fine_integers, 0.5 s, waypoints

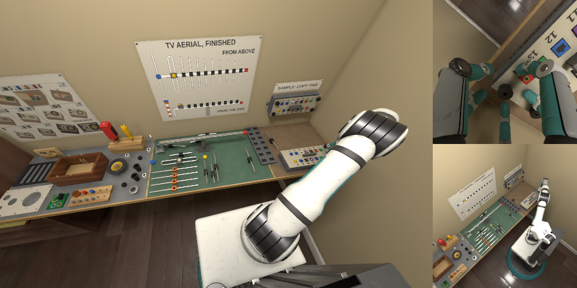R 331 -602 69, 0 0 -100, 96 -28 0, 64, tips 0 -40 147, 38 -12 146, 24 32 147, -23 33 147, -38 -12 147. Base. Camera 16 166 758, 63 -14 -77, -23 -97 0
33093,-60208,6921,-25161,-18780,25,6428,0,-4035,14657,3810,-1211,14635,2375,3224,14672,-2331,3255,14651,-3752,-1245,14677,0,0,0

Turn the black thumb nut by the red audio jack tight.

31812,-60893,6944,-13012,-28571,-19,6480,0,-4071,14659,3802,-1249,14666,2348,3297,14680,-2300,3229,14658,-3781,-1264,14685,-12,6,-1
